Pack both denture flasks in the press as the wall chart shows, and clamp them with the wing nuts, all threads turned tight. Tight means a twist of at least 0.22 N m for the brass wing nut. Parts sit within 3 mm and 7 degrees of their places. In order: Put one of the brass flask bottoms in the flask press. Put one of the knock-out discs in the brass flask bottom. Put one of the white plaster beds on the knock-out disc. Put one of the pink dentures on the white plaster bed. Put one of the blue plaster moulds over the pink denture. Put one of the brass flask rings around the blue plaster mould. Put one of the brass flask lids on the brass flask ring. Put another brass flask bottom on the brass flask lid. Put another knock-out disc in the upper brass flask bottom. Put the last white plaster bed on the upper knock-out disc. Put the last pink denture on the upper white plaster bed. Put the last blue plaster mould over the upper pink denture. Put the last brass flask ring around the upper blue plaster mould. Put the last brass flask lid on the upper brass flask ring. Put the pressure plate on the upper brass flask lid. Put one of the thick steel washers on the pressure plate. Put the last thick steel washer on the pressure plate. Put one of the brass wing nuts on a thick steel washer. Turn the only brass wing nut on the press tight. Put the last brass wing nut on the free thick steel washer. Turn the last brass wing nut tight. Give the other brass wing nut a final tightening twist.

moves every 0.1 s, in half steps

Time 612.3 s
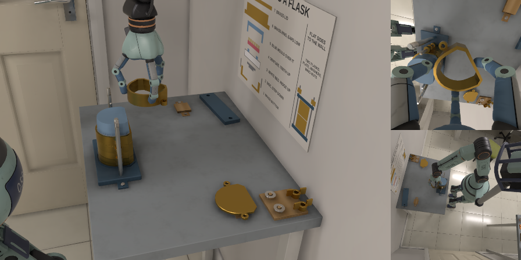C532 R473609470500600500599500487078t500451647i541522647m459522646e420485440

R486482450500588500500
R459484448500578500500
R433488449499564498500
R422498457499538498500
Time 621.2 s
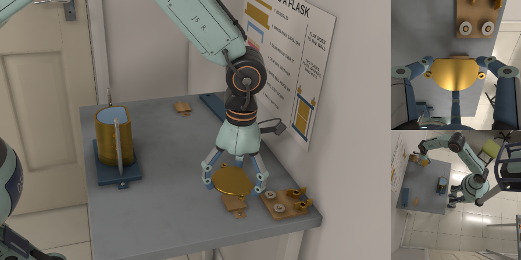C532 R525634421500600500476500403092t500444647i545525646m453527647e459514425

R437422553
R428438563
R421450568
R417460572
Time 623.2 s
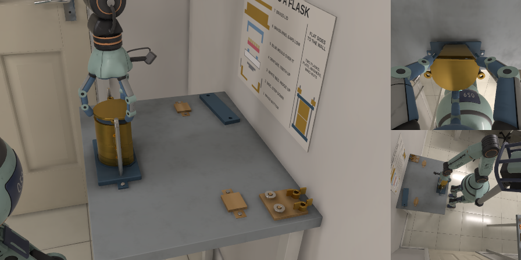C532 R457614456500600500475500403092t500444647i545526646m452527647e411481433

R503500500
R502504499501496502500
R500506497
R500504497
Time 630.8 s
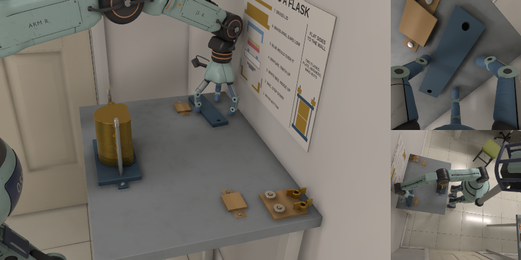C532 R521648524495600498592506539093t500439646i545525646m455525646e459555477

R499514498m505498500
R499516498i495498501m505498501
R499518498m505498501
hold
R496520498t500509500i494498500m506498500
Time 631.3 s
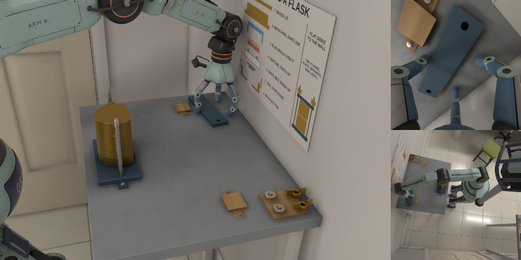C532 R521648524496600499592504539092t500439646i544524646m456524646e459555477

Rt500520500i482491498m519491498
Rt500531496i468483491m532483491
Rt500536493i462479485m538479486
Ri474485488m525485489
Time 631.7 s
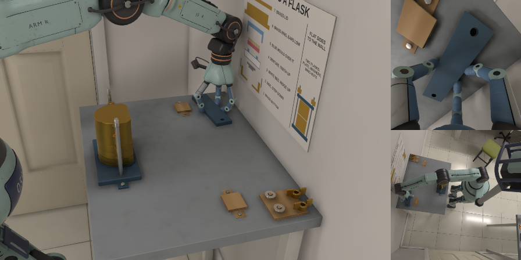C532 R521649524495600498592506539047t500455645i520516641m481516641e459556477

Rt500536489i479481489m521481489
Ri482482490m518482489
hold
Ri487482490m513482490
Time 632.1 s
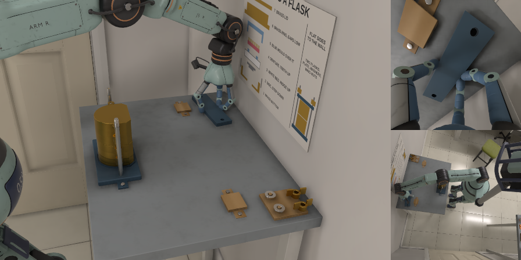C532 R520650524494600498592507539036t500456646i507516639m493516639e459557477

hold
Ri490481490m510481491
Ri489482490m511482490
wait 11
R502504499
R502500499
R502496499
R500492500
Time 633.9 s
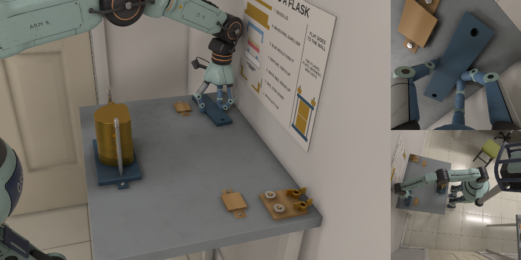C532 R521649524494600497592507539037t500457646i507517640m493517640e459557477

R500488500
R501486502
R501484502
R500482500
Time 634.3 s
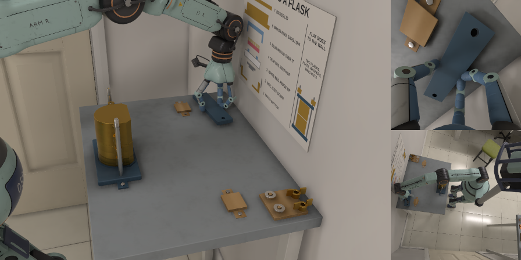C532 R521648524494600498592506539037t500457646i507517640m493517640e459555477

R499478498t500533489i489480488m511480488
R499472498
R499470498
R500474500
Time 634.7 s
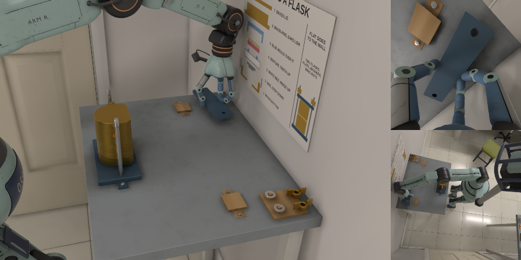C532 R521643524494600498592506539037t500457646i507517640m493517640e458552476

R498484501
Rt500534489i489481489m511481489
hold
hold
R499484498
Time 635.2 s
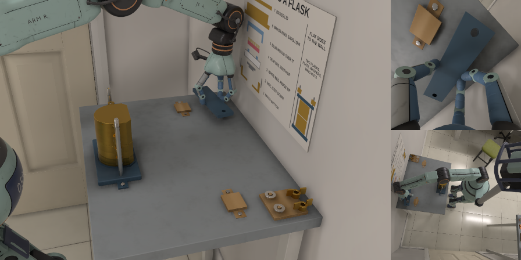C532 R521642524494600498592506539037t500457646i507517640m493517640e458551477

R497472497
R489462486
R476460473
R463456460498502501500
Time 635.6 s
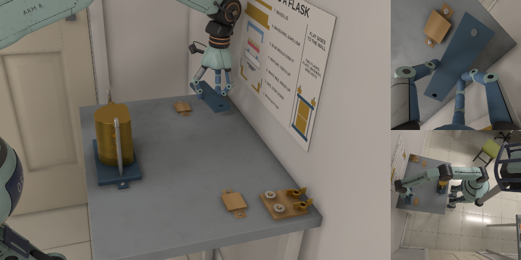C532 R517635520494600498592506539037t500457646i507517640m493517640e456541474

R454456452498504501500
R447456447
R444456443500504503500
R444454443500504503500
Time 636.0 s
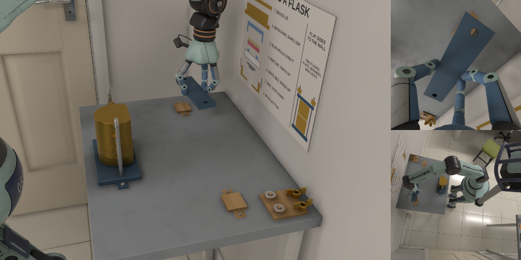C532 R506627509494600498593506536037t500457646i507517640m493517640e450521467

R444454443500504503500
R442456441
R444458440498504501500
R445458441498504501500
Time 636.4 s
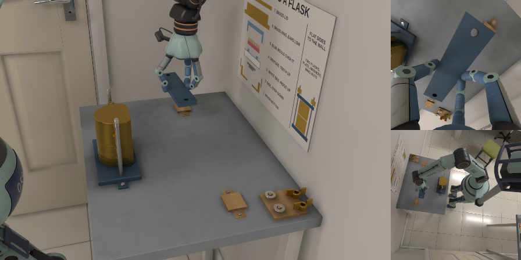C532 R494618496494600498594506533037t500457646i507517640m493517640e441505458

R444458443500504503500
R442458441
R445458441497504503500
R444458440497504503500
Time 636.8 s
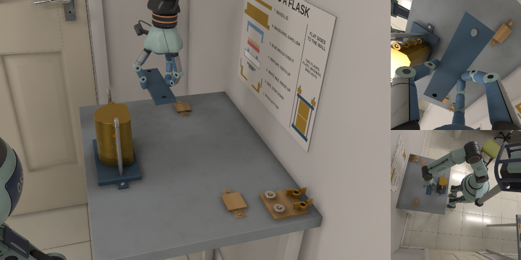C532 R481610483494600498595507530037t500457646i507517640m493517640e430493449

R444460443500504503500
R447464447
R452468449498502501500
R461476457498502501500
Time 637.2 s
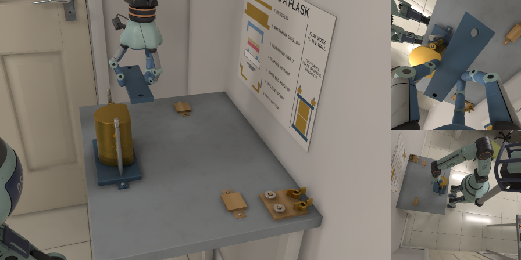C532 R470603471494600499596506528037t500457646i507517640m493517640e418484439

R468486467500502503500
R482498481
R494506492
R499506498
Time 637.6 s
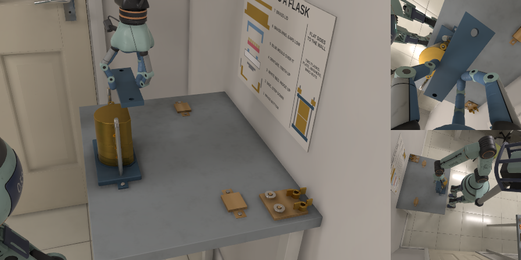C532 R466604468493600499596507528037t500457646i507517640m493517640e415483437

hold
R500494500498500501500
hold
hold
hold
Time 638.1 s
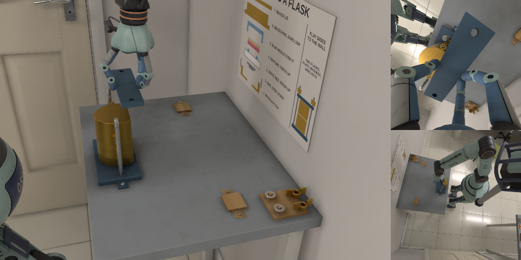C532 R466604468492600498596508528037t500457646i507517640m493517640e415483437

R494496492
R490496485
R484496477
R482498474498502501500
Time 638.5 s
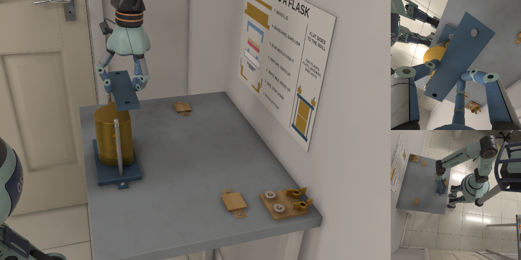C532 R464605464492600498596508528037t500457646i507517640m493517640e413482436

R481498469
R481498469
R483500473498500501500
R485500478
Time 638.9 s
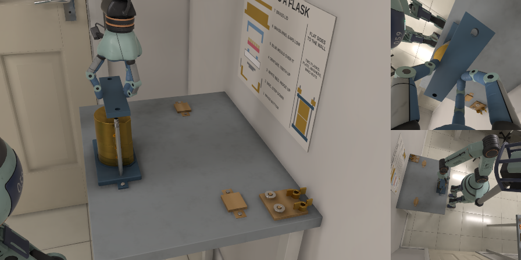C532 R460606458492600498596508527037t500457646i507517640m493517640e410481433

R493502488
R497502497
R499502498
R500500497
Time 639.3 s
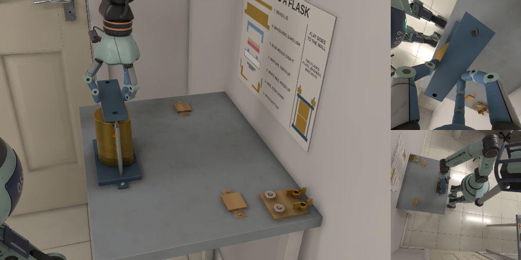C532 R459607457492600498596508527037t500457646i507517640m493517640e410481433

R503500500
R503500503
R498500504
R496498501
